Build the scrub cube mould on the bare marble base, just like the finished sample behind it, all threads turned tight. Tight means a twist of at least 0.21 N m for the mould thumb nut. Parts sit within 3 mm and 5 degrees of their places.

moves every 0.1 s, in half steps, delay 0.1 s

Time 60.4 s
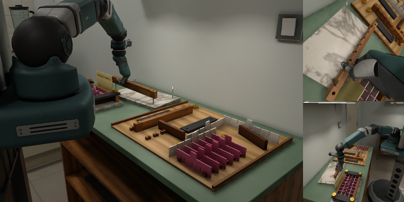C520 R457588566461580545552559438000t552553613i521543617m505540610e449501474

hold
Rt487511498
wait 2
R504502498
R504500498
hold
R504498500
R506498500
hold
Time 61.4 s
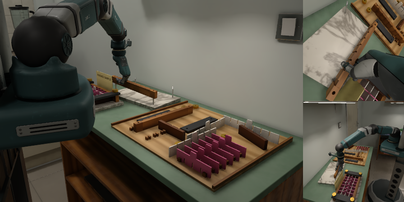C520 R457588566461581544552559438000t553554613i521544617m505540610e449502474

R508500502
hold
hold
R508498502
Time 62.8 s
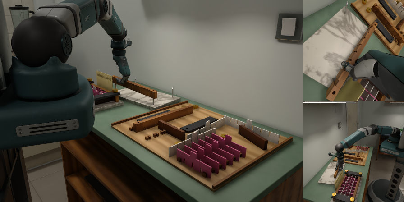C520 R457588566461581544552559438000t552554613i521544617m505540610e449502474

R504502496
R504504496
hold
hold
R504502498t510491500
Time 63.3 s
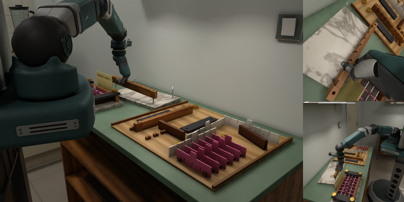C520 R457588566461580545552559439000t553553613i521543617m505540610e449501474

Rt511486502
Rt511483502
Rt510493498
Rt508506494
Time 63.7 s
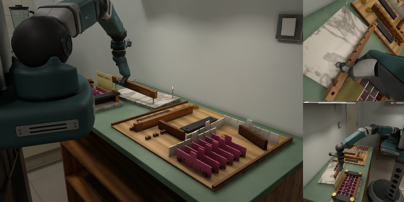C520 R457588566461581544552559438000t565539614i521542616m505540610e449501474

Rt506511492
hold
Rt500505497i500501500
hold
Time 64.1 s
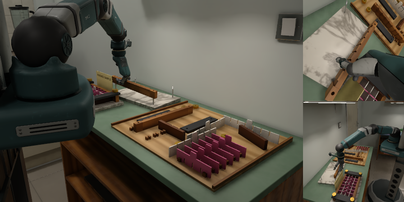C520 R457588566461581544552559438000t571550607i521542616m505540610e449501474

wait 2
R504484498500498500500i500501500
R508470495502494500500
R525468482512476499500
R544478469518456495500t497500502
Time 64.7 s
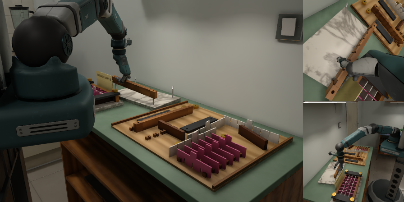C520 R458585565459580544554560441000t570550607i520543616m505540610e451495472

R554482461523446491500t494500504
R557486459523442487500t492500505
R557486459523442483500t493500504
R559486460523442479500t495500502
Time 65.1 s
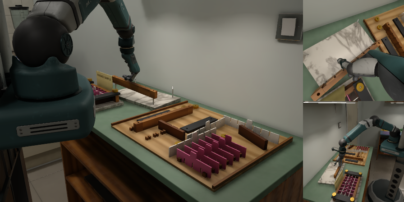C520 R468581557448576538575562477000t564550611i520543616m505540610e456479464

R559484460522444475500t497500501
R557484459518444473500
R555484459516444469500
R555484459516446465500
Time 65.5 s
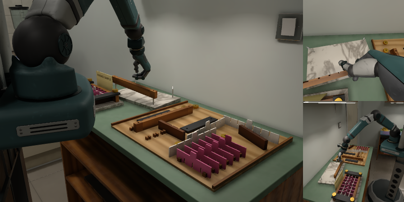C520 R480578549449581528586548519000t560550612i520543616m505540610e461470457

R555484459514448463500
R553484459512450461500
R550486461511452459500
R546486463509456458500
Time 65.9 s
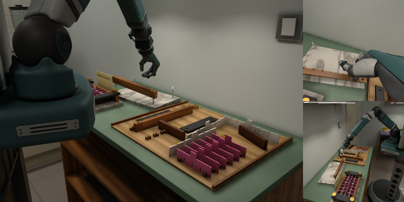C520 R492575540464591521582520554000t560550612i520543616m505540610e464463450

R536490470506466464500
R527494478504476474500
R515496489501488486500
hold
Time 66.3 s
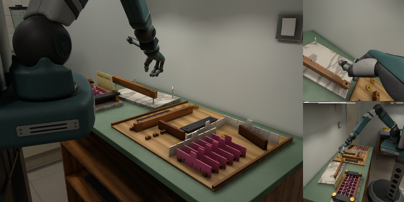C520 R499574535481597518570500572000t560550612i520543616m505540610e465461446

hold
hold
Rt499498501i500502502
Rt494485508i501517509m500498494
Rt481464513i500540512m501498482
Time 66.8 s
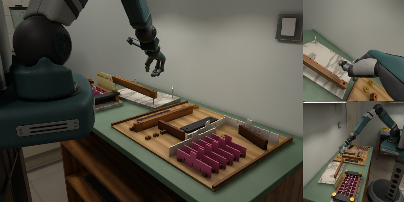C520 R499574534482597518570500572000t558547615i521547619m505539608e465461446

Rt469449511i498550508m501501472
Rt469454504i496542500m501505474
Rt479469498i495526495m500504486
Rt487485497
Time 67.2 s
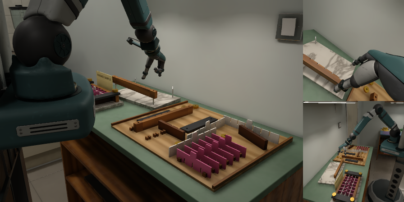C520 R499574535482597518570500572063t525493625i518600626m506542577e465461446

Rt491494498m500502497
Rt493498499
R500510500t496512501i499487501m500501498
R500526500i499487501
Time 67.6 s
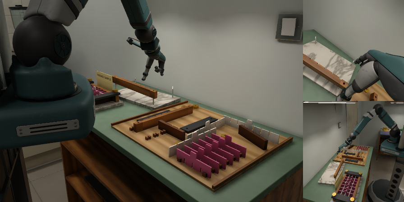C520 R499574535482597518570500572067t515490624i515602625m506544574e465461447

R500538500t500515501i500487501
R500540500t500512500i500490500
R498532498t500512500i500489500
R498516498t500512500i500490500
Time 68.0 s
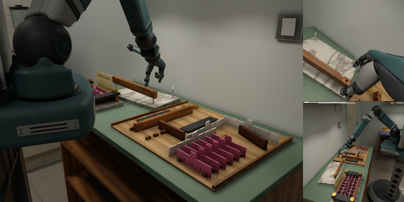C520 R499582535482597518570500572041t515508624i515584626m506544574e467465450

Rt500511500i500489500
Rt500510500i500495500
Rt500507500i500494500
Rt500502500
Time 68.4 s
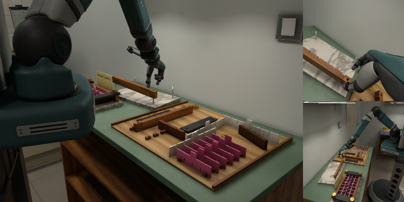C520 R499582534482597518570500572024t515520625i515575626m506543574e467465450

R502504500t500499500
R502518500t501507499i501491498m500500499
R500532498t500502500i500499500m500500501
R500540498t500501500m500500501
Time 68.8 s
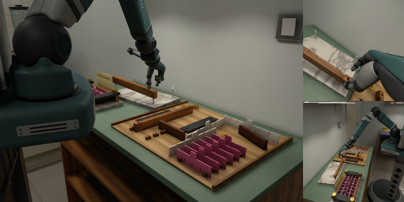C520 R499586534482597518570500572017t516524624i516568625m506543574e468467452

R500538500m500500501
R500530500
R500520500
hold
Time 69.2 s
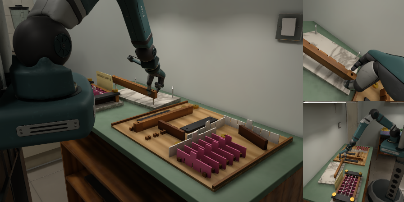C520 R499592534482597518570500572020t515522624i515572626m506543575e469471455

hold
hold
Rt500506500i500493500
hold
Ri500493500
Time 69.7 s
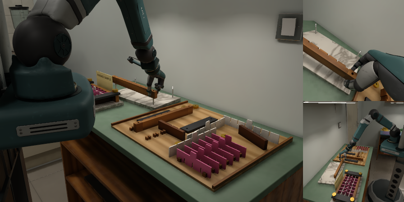C520 R499593534482597518570500572014t515526624i515567626m506543575e469472455

Rt500505500i500493500
Ri500493500
Rt500504500i501493500
Rt499504500i500497499
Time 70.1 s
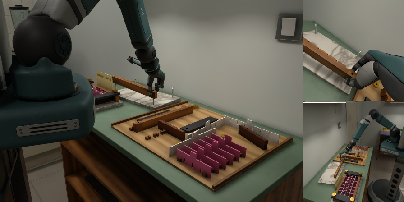C520 R499593534482597518570500572007t516530625i515561626m506543575e469472455

Rt500502499i501494498
Rt501515495i503482493m500500498
Rt503526489i506471487m500500497
Rt504532486i507466483m500500497
Rm500500497
R500500498i507467483m500500497
Rm500500497
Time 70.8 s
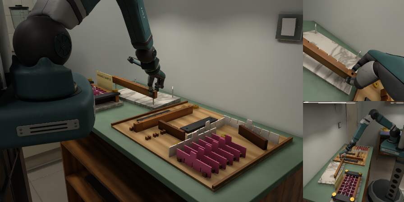C520 R499593534482597518570500572004t516532624i516559626m506544570e469472455

Rm500500497
hold
R498498498m500500497
R498496498498500502500
R500496500494500502500m500500497
R500494500492500504500
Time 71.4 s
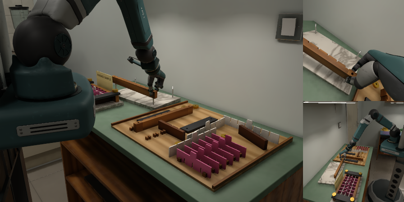C520 R499593534481597517570501572004t516532624i516559626m506544566e469472455

R500494502490500505500m500500497
R502494502488500505500
R502492502488500507500
R502492502488500505500
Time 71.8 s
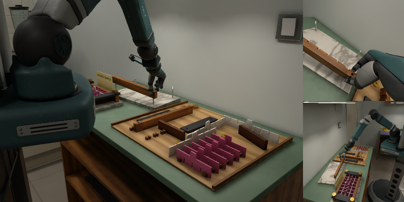C520 R500592535478597510569509572004t515532624i516558626m506544563e469472455

R500490500
R500490500
hold
hold
hold
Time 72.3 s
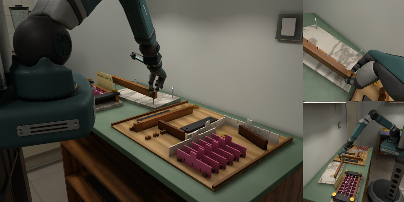C520 R500592535476597506569513571005t515531624i516558626m506544563e469473455

R500490502488500505500
R502490504477500511500
R504490506477500511500
R502490504483500509500
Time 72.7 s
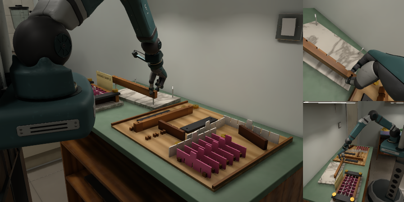C520 R500592535471596495568524569005t515530625i516558626m506544563e470475457

R498490500500500500500
R494490494518500493500
R493490490527500488500
R491492489529500488500t506534485i507469484m500501500
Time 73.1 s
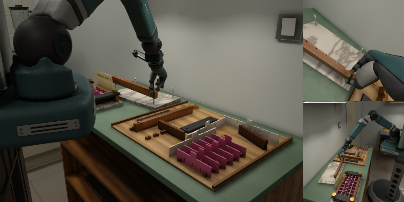C520 R500592535475597504569515571005t515531624i516558626m506544563e470473455

R491492489531500486500
R491492489527500488500
R494494496506500496500
R498494502488500507500
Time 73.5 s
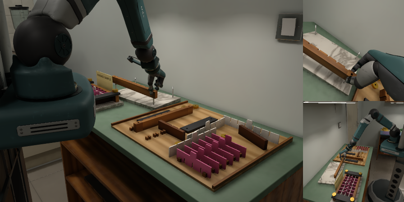C520 R499591534482597519569499572004t515533624i516559626m507545563e469471454

R502494504477500511500
R502494504477500511500
R500492502486500507500
hold
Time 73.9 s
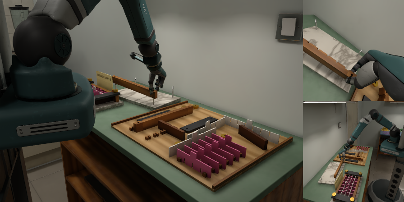C520 R500591535476597506569513571005t515532624i516559626m507545563e469472455

hold
hold
R498496498502500498500
R496498498506500498500
R496500498508500496500
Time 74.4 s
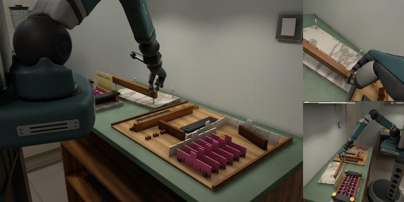C520 R500591535477597508569510572005t515532624i516559626m507545563e469472455

R496502496508500496500
R496504496508500496500
R496504496508500496500
R496506496508500496500
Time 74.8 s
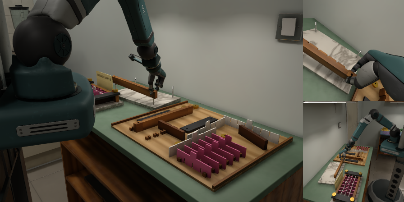C520 R500591534480597515569503572004t515532624i516559626m507545563e469471454

R496508498506500498500
hold
R498508498500500500500
hold
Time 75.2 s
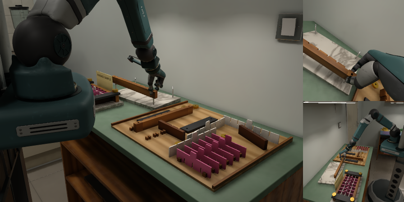C520 R499592534482597518570500572004t515533624i516559626m507545563e469471454

hold
R500500500500500500500
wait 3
Rt505527488i506472487
Rt502512496i502488496
Rt500499500i500501500
Rt500498500i500503500
Rt500496500i499504500
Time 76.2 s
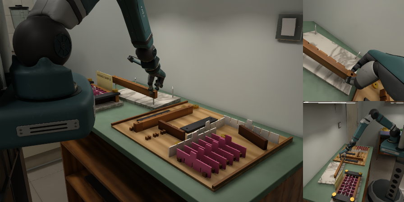C520 R499592534482597518569500572007t515531624i515561626m507545563e469471454

Rt500487500i499514499m500498503
Ri500514499m500498505
Rt500493500i500509499m500499507
Rt500499500i500502500m500500506
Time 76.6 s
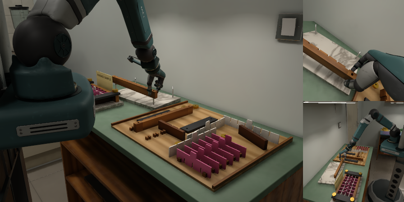C520 R499592535482597518569500572023t515520624i515574625m507543567e469471454

Ri500499500m500501506
Rt500501500
Ri500499500
hold
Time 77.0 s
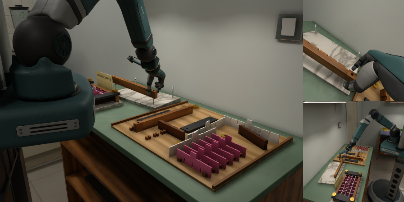C520 R499592534482597518569500572023t515520624i515573625m507544574e469471454

hold
R498486500
R494472502
R479464515502500502500
R464466532506500506500
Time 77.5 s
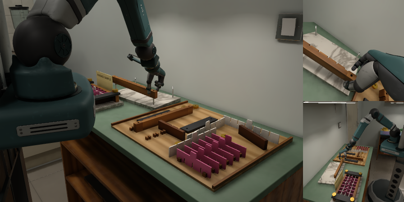C520 R499588535481597518569500572023t515520624i515573625m507544574e467468453

R449478549507500508500
R440486558509500509500
R434492560509500509500
R432492560511500511500
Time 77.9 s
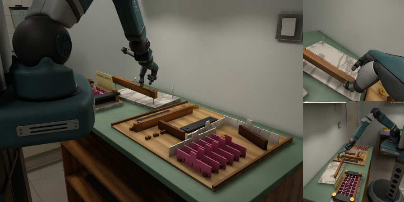C520 R488584545476594523569500572023t515520624i515573625m507544574e462469456

R432492560511500511500
R434492560509500511500
R434494558509500511500
R436492556509500511500
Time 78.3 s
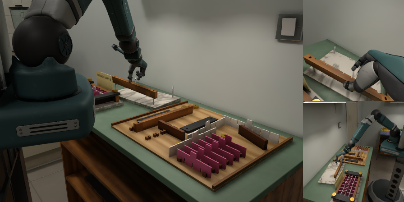C520 R474582558469590530570500572023t515520624i515573625m507544574e456473461

R449494545507500508500
R464494532506500506500
R481498517
hold
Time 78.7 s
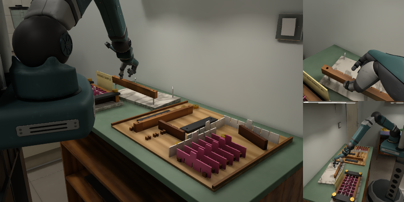C520 R464581567464587534570501572023t515520624i515573625m507544574e453476463

hold
hold
R498516500
R498534500
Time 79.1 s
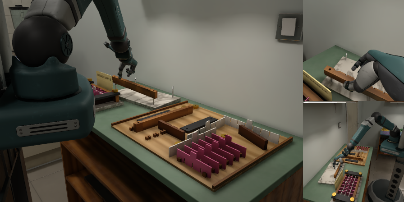C520 R464582567464587534570501572023t515520624i515573625m507544574e453477464

R498540500
R500530498
R500514498
R500506498
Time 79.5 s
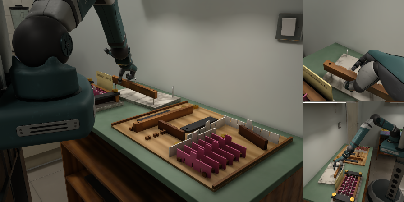C520 R464588567464587534569501572023t515520624i515573625m507544574e453480466

hold
hold
Rt500505500i500495500
hold
Ri500495500
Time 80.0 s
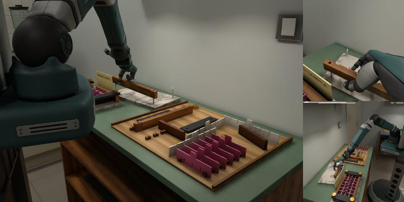C520 R464588567464587534569501572020t515522624i515571625m507544574e453481466

Rt500504500i500495500
Rt500504500i500495500
Rt500504500i500495500
Rt500504500i500495500
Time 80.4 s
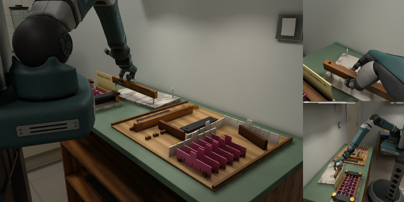C520 R464588567464587534569501572012t515527624i515565625m507544574e453481466

Rt500504500i501495500
Rt500504500i501495500
Rt500504500i500499500
Rt500505499i501494498
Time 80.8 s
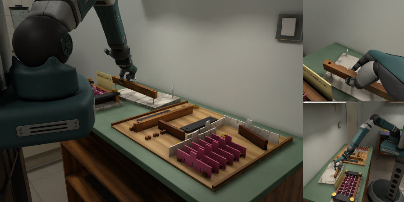C520 R464588567464587534569501572007t515531625i516561626m507544574e453481466

Rt501517494i503481493m500500498
Rt503528488i506471486m500500497
Rt504531486i506468484m500500497
Rt504531486m500500497
Rm500500497
Rm500500497
Rm500500497
hold
Rm500500497
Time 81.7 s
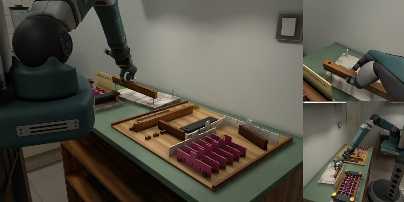C520 R464588567464587534569500572003t515533624i516560625m507544566e453481466

R500500500
R500502500m500500497
R500504500
R500506500
R500506500500500500500
hold
hold
R500506500
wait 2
R500504500
R500502500
R500500500
R502498502
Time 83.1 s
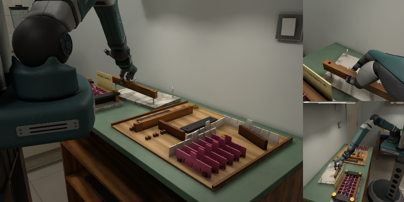C520 R464588567464587534569500572003t516533624i516560625m507544564e453481466

hold
R502498502
R504498504
hold
R504498504
hold
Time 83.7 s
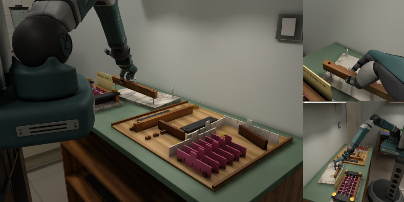C520 R464588567464587534569500572004t515532624i516558625m507544563e453481466

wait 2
R504498504
hold
R506498506
hold
R506498506t504534485i506472486m500501499
R506498506
R508498506500500498500
hold
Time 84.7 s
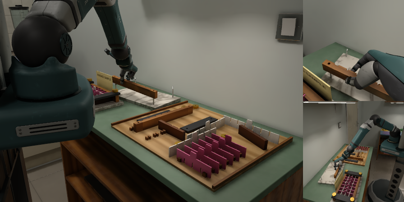C520 R464588568464587534569501572005t515531624i516557625m507545562e454482466

hold
R506498506
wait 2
R504498504502500500500
R500498500
R498498498
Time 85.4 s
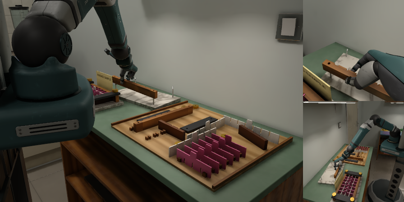C520 R464588568465587533569500572005t516531624i516557625m507545562e454482466

R496498496t504535484
R496498496
R496498496502500502500
R496498494
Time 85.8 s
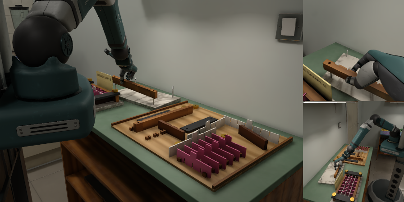C520 R464588567464587534569500572004t515533624i516559625m507545562e453481466

R494498494
R494498494500500500500t504532485i506469484
hold
hold
hold
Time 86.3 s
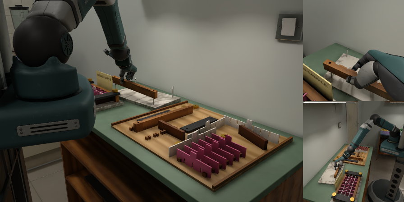C520 R464588567464587535570500572003t515534624i516560626m507545562e453481466

hold
R498498498
R502498502t504530486
R504498504
R505498508498500500500
R507498510
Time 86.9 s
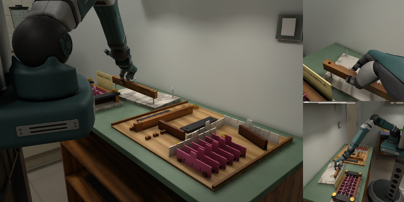C520 R464588567464587534569500572004t516533624i516559625m507545562e453481466

R507498510
R509498511500500498500t504534485i505473486
R509498513
R511498513
